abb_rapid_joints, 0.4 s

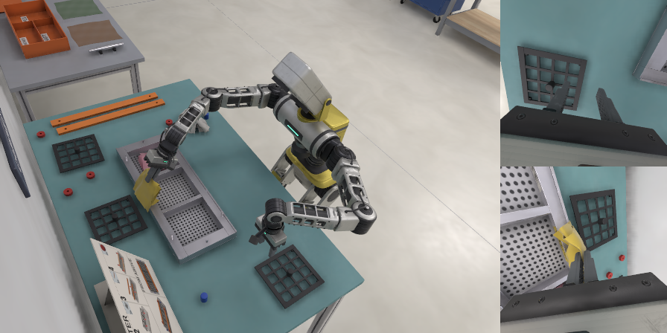R joints 97 15 -90 54 73 -70 -48, 689 -113 135, 55 0 -83, 83 0 55, 4. L joints 104 61 -93 92 -83 99 -148, 458 344 122, 0 0 -100, 1 -100 0, 50. Torso joints 350. Base. Camera 975 845 1267, -43 -54 -73, -84 54 9
T_ROB_R: MoveAbsJ [97.2,15.0,-90.1,54.0,72.9,-69.8,-48.1], vmax, fine, tool0;
T_ROB_R: g_MoveTo 3.8;
T_ROB_L: MoveAbsJ [104.3,61.5,-93.0,92.4,-82.9,99.1,-148.2], vmax, fine, tool0;
T_ROB_L: g_MoveTo 50.0;
Set_torso [349.9];
Set_base [0.0,0.0,0.0];

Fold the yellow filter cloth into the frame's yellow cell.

T_ROB_R: MoveAbsJ [96.4,20.5,-91.2,66.8,69.5,-70.1,-40.1], vmax, fine, tool0;
T_ROB_R: g_MoveTo 1.5;
Set_base [-0.1,0.0,0.0];
